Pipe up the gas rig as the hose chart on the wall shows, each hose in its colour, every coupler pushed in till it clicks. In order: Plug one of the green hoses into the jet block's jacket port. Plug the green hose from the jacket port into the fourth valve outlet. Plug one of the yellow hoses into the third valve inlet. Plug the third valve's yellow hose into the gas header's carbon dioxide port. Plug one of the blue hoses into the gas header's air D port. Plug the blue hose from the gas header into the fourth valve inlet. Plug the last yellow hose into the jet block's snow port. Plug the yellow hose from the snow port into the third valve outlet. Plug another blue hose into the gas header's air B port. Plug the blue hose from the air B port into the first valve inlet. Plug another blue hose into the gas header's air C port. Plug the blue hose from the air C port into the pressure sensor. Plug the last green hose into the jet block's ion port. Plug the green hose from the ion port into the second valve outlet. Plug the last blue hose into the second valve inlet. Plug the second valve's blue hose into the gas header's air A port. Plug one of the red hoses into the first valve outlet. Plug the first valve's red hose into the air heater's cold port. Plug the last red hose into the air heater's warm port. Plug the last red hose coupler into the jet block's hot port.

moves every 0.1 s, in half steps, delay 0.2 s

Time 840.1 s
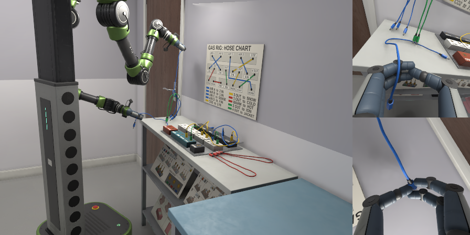C514 R510501711564544563449463578000t500494629i512513632m488499628e444540645 L447612686589540523533481407000t500503629i512498631m488497630e318555664

hold
hold
hold
hold
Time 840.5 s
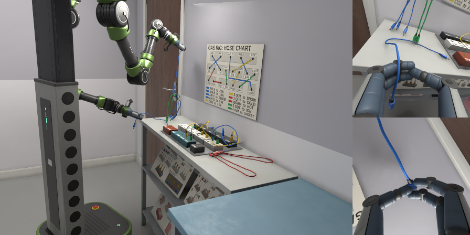C514 R510501711564544563449463578000t500494629i512513632m488499628e444540645 L447612686589540523533481407000t500503629i512498631m488497630e318555664

hold
hold
hold
hold
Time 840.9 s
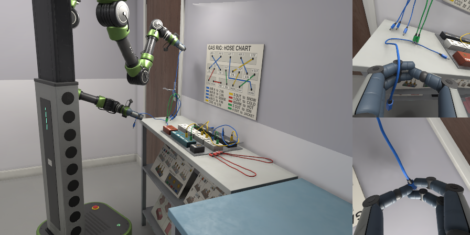C514 R510501711564544563449463578000t500494629i512513632m488499628e444540645 L447612686589540523533481407000t500503629i512498631m488497630e318555664

hold
hold
hold
hold
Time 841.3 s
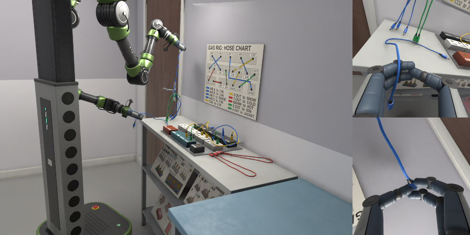C514 R510501711564544563449463578000t500494629i512513632m488499628e444540645 L447612686589540523533481407000t500503629i512498631m488497630e318555664

hold
hold
hold
hold
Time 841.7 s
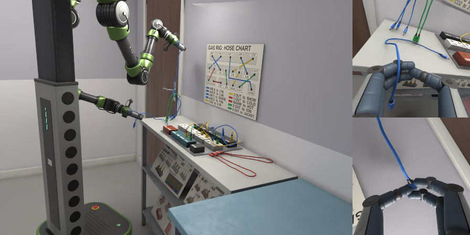C514 R510501711564544563449463578000t500494629i512513632m488499628e444540645 L447612686589540523533481407000t500503629i512498631m488497630e318555664

hold
hold
hold
hold
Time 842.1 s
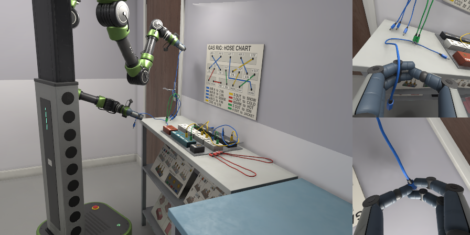C514 R510501711564544563449463578000t500494629i512513632m488499628e444540645 L447612686589540523533481407000t500503629i512498631m488497630e318555664

hold
hold
hold
hold
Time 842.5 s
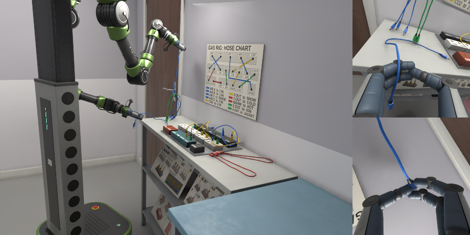C514 R510501711564544563449463578000t500494629i512513632m488499628e444540645 L447612686589540523533481407000t500503629i512498631m488497630e318555664

hold
hold
hold
hold
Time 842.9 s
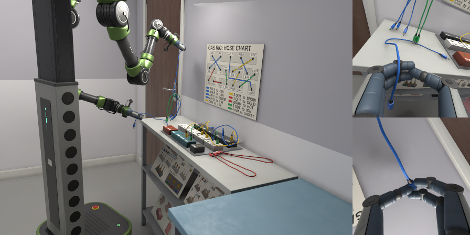C514 R510501711564544563449463578000t500494629i512513632m488499628e444540645 L447612686589540523533481407000t500503629i512498631m488497630e318555664

L503484499499502502500
L508466502497504505500
L514444503495506511500
L521430504494506512500
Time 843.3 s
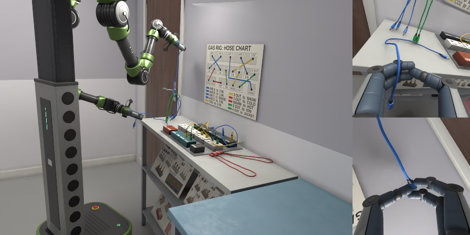C514 R510501711564544563449463578000t500494629i512513632m488499628e444540645 L447612686588541523532481407000t500503629i512498631m488497630e318555664

L526422502490506515500
L533420501491506518500
L541424499490506520500
L550430494489506521500
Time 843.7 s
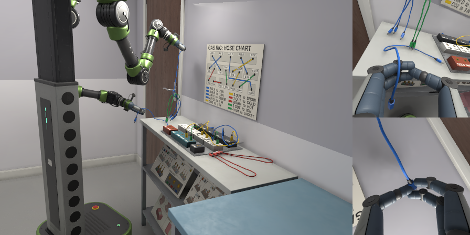C514 R510501711564544563449463578000t500494629i512513632m488499628e444540645 L450602687586547518531480407000t500503629i512498631m488497630e319555664

L561440491488508523500
L567452487489508526500
L575466484491510527500
L578482479491510527500
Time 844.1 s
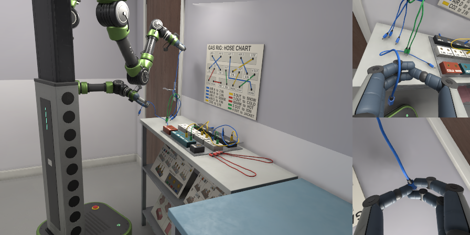C514 R510501711564544563449463578000t500494629i512513632m488499628e444540645 L457591686581558512529477407000t500503629i512498631m488497630e326556667

L579496477491510527500
L577510476493508528500
L574522475493508528500
L568534476493508530500
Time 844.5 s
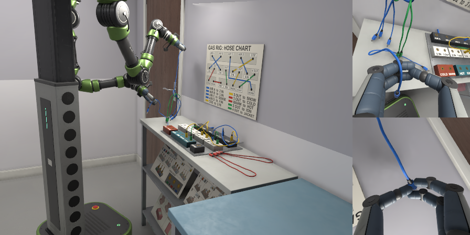C514 R510501711564544563449463578000t500494629i512513632m488499628e444540645 L472587683570571503528477407000t500503629i512498631m488497630e347557674

L558548478494510529500
L547560483497508528500
L531570487496508525500
L517572489498506521500
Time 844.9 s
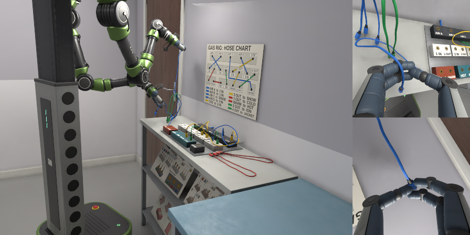C514 R510501710564544563449463578000t500494629i512513632m488499628e444540645 L482593680559580498527478406000t500503629i512498631m488497630e359555676

L506564492498506517500
L500550496500504513500
L496530498
L498514499
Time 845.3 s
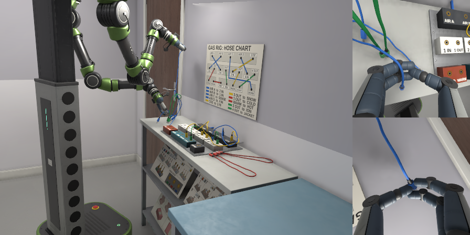C514 R511501710564544563449463578000t500494629i512513632m488499628e444540645 L486605678548587495526480406000t500503629i512498631m488497630e370552678

hold
hold
hold
hold
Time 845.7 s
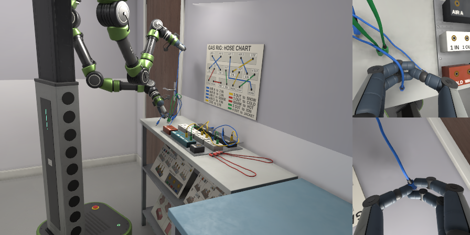C514 R510501710564544563449463578000t500494629i512513632m488499628e444540645 L486609677545589494526481405000t500503629i512498631m488497630e372551679

hold
hold
L497498501
hold
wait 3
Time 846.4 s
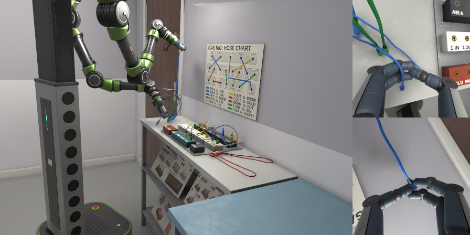C514 R510501710564544563449463578000t500494629i512513632m488499628e444540645 L486609678545589494526481405000t500503629i512498631m488497630e372551679

hold
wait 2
L498500499t500496498i500503499m500502499
L498502499t500511508i500489508m500489508
L498504499t500530515i500470514m500468515
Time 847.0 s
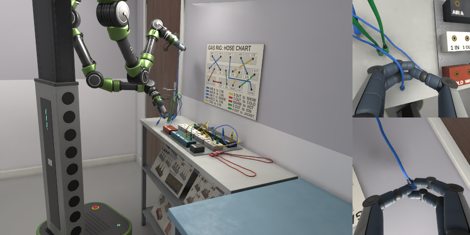C514 R510501710564544563449463578000t500494629i512513632m488499628e444540645 L486609678545589494526481405000t500503629i512498631m488497630e372551679

L498504499t500538514i500464514m500462515
L498504499t500531509i500469508m500468509
L498504499t500518503i500481503m500483502
L498504499
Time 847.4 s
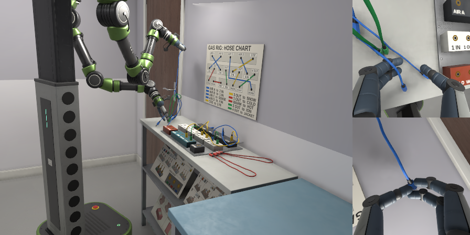C514 R510501710564544563449463578000t500494629i512513632m488499628e444540645 L486609678545589494526481405048t500533644i512470645m488467646e372551679

L496504498
L496504498
L496506498
L498506499
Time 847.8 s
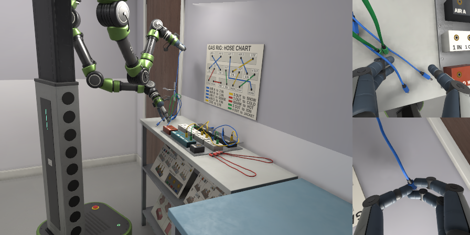C514 R510501710564544563449463578000t500494629i512513632m488499628e444540645 L486610678545589494526481405071t500545645i512457647m488456646e372551679

L498504499
L498504499
L498504499
hold
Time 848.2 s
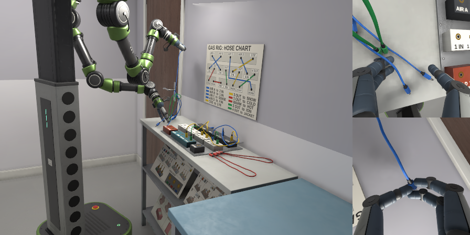C514 R510501710564544563449463578000t500494629i512513632m488499628e444540645 L486612678545589494526481405071t500545645i512457647m488456646e372551679

hold
hold
hold
hold
hold
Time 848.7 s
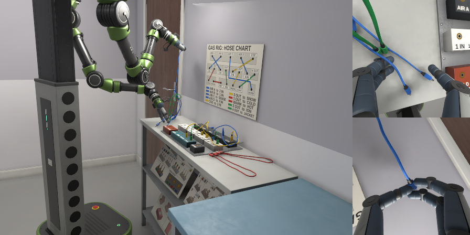C514 R510501710564544563449463578000t500494629i512513632m488499628e444540645 L486612678545589494526481405071t500545645i512457647m488456646e372551679

hold
hold
hold
hold
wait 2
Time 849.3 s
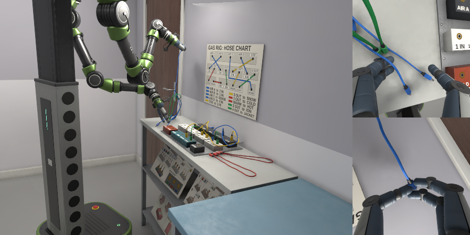C514 R510501710564544563449463578000t500494629i512513632m488499628e444540645 L486612678545589494526481405071t500545645i512457647m488456646e372551679

hold
hold
hold
hold
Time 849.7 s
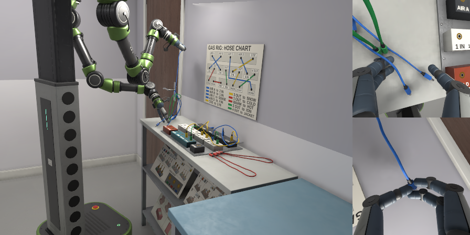C514 R510501710564544563449463578000t500494629i512513632m488499628e444540645 L486612678545589494526481405071t500545645i512457647m488456646e372551679

hold
hold
hold
hold
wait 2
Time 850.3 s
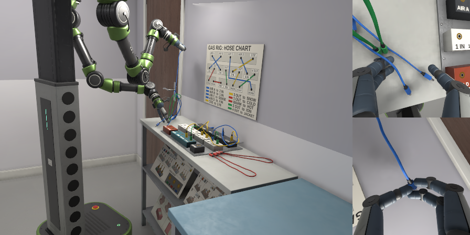C514 R510501710564544563449463578000t500494629i512513632m488499628e444540645 L486612678545589494526481405071t500545645i512457647m488456646e372551679

hold
hold
hold
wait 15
L497500501t500504500i500496500m500497500
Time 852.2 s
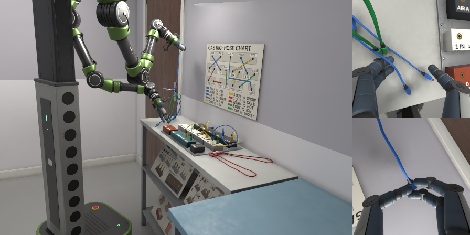C514 R510501710564544563449463578000t500494629i512513632m488499628e444540645 L486612678545589494526481405071t500545645i512457647m488456646e372551679

L495500502t500512500i500488500m500488500
L492500503t500520500i500480500m500480500
L492500503
L492500503
L492500503
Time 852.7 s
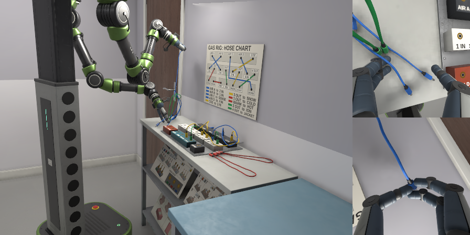C514 R510501710564544563449463578000t500494629i512513632m488499628e444540645 L485612678545589494526481405099t500559646i512443647m488442647e372551679

L492500503
L492500503
L494500504
L494500504
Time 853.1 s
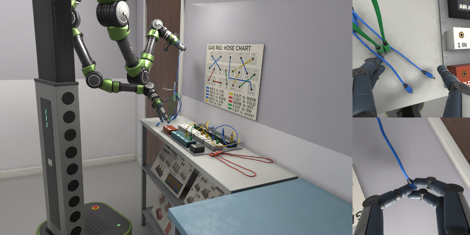C514 R510501710564544563449463578000t500494629i512513632m488499628e444540645 L484613678545589494526481405112t500565645i512436647m488436646e371552679

L492500503
L492500503
L492500503
L494500504
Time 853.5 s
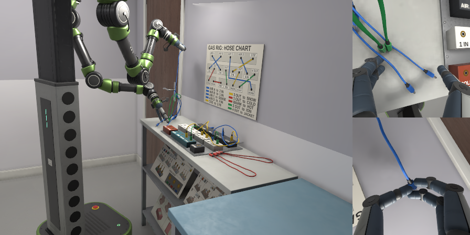C514 R510501710564544563449463578000t500494629i512513632m488499628e444540645 L483613679545589494526481405112t500565645i512436647m488436646e370552679

L495500502
hold
hold
hold
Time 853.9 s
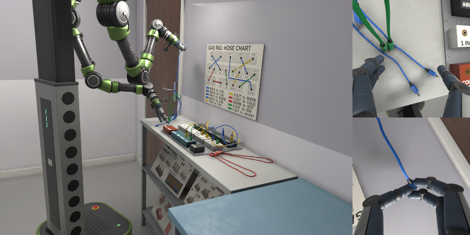C514 R510501710564544563449463578000t500494629i512513632m488499628e444540645 L482613680545589494526481405112t500565645i512436647m488436646e370552679

hold
hold
hold
hold
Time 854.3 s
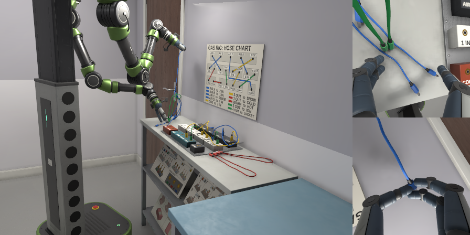C514 R510501710564544563449463578000t500494629i512513632m488499628e444540645 L482613680545589494526481405112t500565645i512436647m488436646e370552679

hold
hold
hold
hold
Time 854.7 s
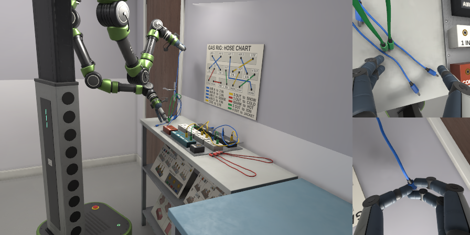C514 R510501710564544563449463578000t500494629i512513632m488499628e444540645 L482613680545589494526481405112t500565645i512436647m488436646e370552679

hold
hold
hold
hold
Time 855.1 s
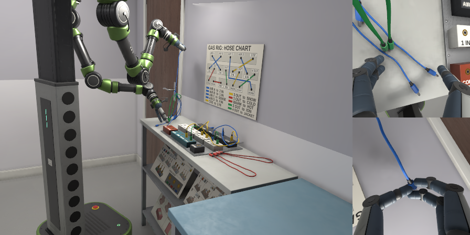C514 R510501710564544563449463578000t500494629i512513632m488499628e444540645 L482613680545589494526481405112t500565645i512436647m488436646e370552679

hold
hold
hold
hold
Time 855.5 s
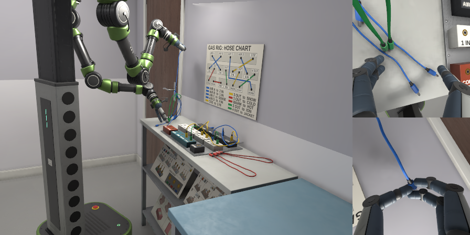C514 R510501710564544563449463578000t500494629i512513632m488499628e444540645 L482613680545589494526481405112t500565645i512436647m488436646e370552679

hold
hold
hold
hold
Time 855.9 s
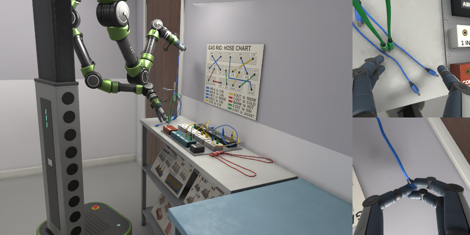C514 R510501710564544563449463578000t500494629i512513632m488499628e444540645 L482613680545589494526481405112t500565645i512436647m488436646e370552679

hold
hold
hold
hold
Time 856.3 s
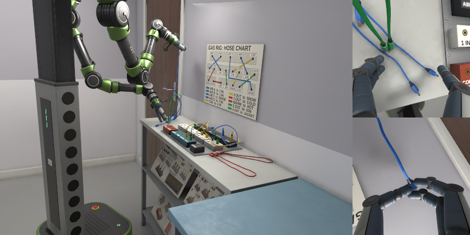C514 R510501710564544563449463578000t500494629i512513632m488499628e444540645 L482613680545589494526481405112t500565645i512436647m488436646e370552679

hold
hold
hold
hold
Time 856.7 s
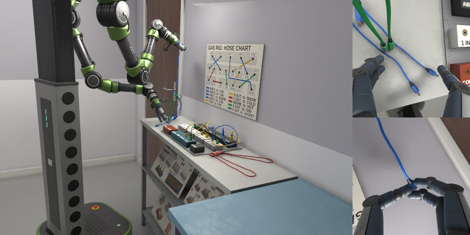C514 R510501710564544563449463578000t500494629i512513632m488499628e444540645 L482613680545589494526481405112t500565645i512436647m488436646e370552679

hold
hold
hold
hold
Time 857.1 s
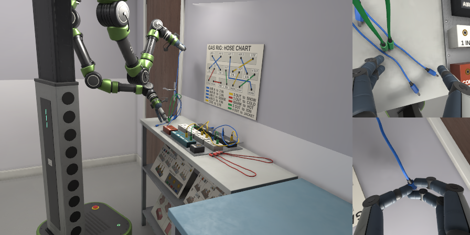C514 R510501710564544563449463578000t500494629i512513632m488499628e444540645 L482613680545589494526481405112t500565645i512436647m488436646e370552679

hold
hold
hold
hold
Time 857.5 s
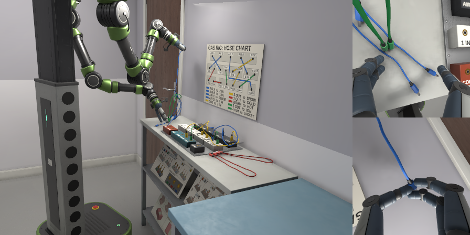C514 R510501710564544563449463578000t500494629i512513632m488499628e444540645 L482613680545589494526481405112t500565645i512436647m488436646e370552679

L491480500501500489500t500497500i500503500m500504500
L486458502502500479500t500488500i500511500m500512500
L478432504504498462500t500488500i500512500m500512500
L471416508507494447500t500488500i500512500m500512500
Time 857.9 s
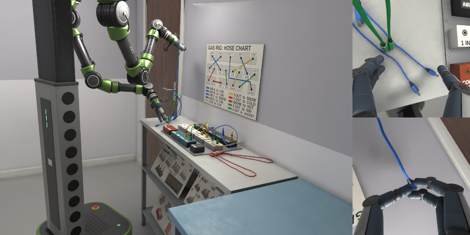C514 R510501710564544563449463578000t500494629i512513632m488499628e444540645 L482613680546589494526481405111t500565645i512437647m488437646e369552679

L468412510511490438500t500488499i500512500m500512499
L469414513516488434500t500495500i500503500m500504500
L471420517518486433500t500482499i500513500m500514500
L473426518522484435500t500497500i500502500m500503500
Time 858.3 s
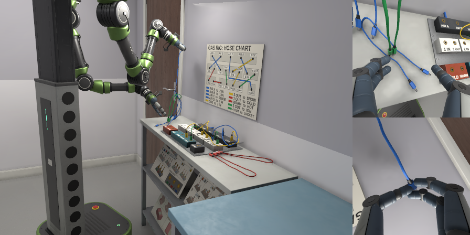C514 R510501710564544563449463578000t500494629i512513632m488499628e444540645 L479601681566575498523477405082t500550645i512451647m488451646e354556676

L475432519526482435500t500484498i500512499m500514498
L475438519528478436500t500505499i500499498m500497499
L474442520532476438500
L474446520532476442500
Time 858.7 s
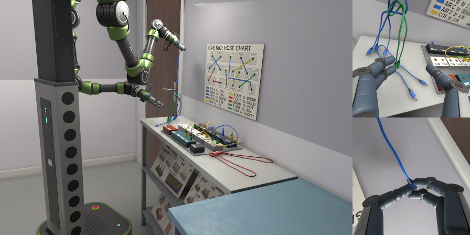C514 R510501711564544563449463578000t500494629i512513632m488499628e444540645 L475587684588546511523480405063t500539645i512459647m488461646e339557671

L477456518531478453500m500497500
L484468514525482464500i500499500
L491480509516488477500
hold
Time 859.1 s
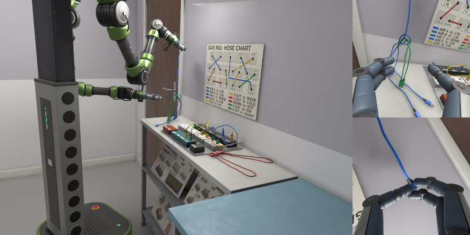C514 R510501711564544563449463578000t500494629i512513632m488499628e444540645 L471577688595509529530489405069t500544644i512457645m488457645e330557669

hold
hold
L497498496
hold
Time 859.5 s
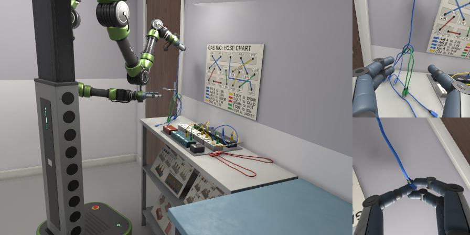C514 R510501711564544563449463578000t500494629i512513632m488499628e444540645 L471575689594500534533491406070t500544644i512457645m488457645e330557670

hold
hold
hold
hold
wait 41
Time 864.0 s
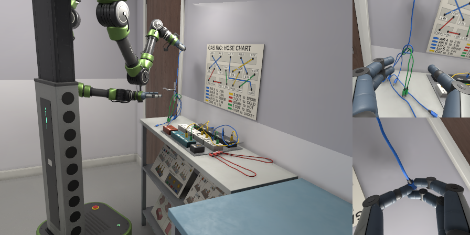C514 R510501711564544563449463578000t500494629i512513632m488499628e444540645 L471575689594500533533491406070t500544644i512457645m488457645e330557670

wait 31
R503502490
R510508480499500502500
R518514469
R524518461496500503500
R528520458496500503500
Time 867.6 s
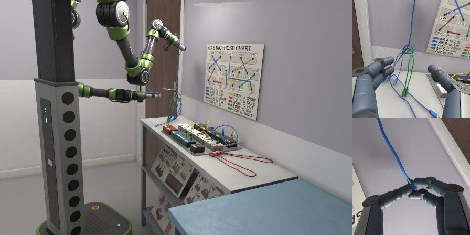C514 R511501710564544563449463578000t500494629i512513632m488499628e444541644 L470575689594500533533491406070t500544644i512457645m488457645e330557670

R529522456496500503500
R529524456495500504500t500508497i500477480m500495496
R527524455t500506498i500480485m500498498
R526524457495500504500t500504499i500484489m500500499
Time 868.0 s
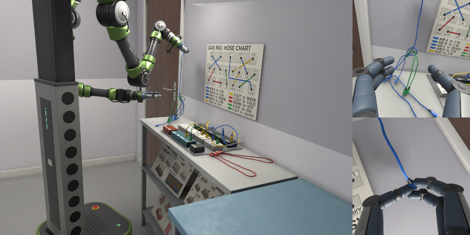C514 R515505703563546562450464578000t500494629i512513632m488499628e446543640 L471575689594500533533491406070t500544644i512457645m488457645e330557670

R526528457
R525528459496500503500
R525530459496500503500
R524532461495500504500
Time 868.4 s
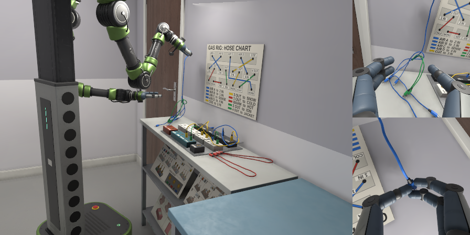C514 R520509697562549561450464579000t500493630i512513632m488500629e447545635 L471575689594500533533491406070t500544644i512457645m488457645e330557670

R524534463
R522538466495500504500
R519540467
R518542469496500503500
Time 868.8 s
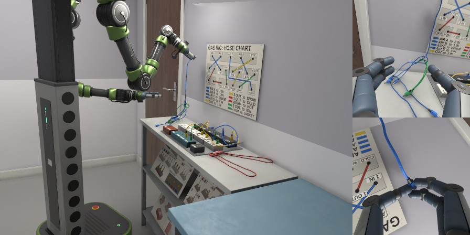C514 R525515690561552560451465580000t500493630i512513632m488501629e448547630 L471575689594500533533491406070t500544644i512457645m488457645e330557670

R515544470496500503500
R515544470496500503500
R513546471495500504500
R514546473
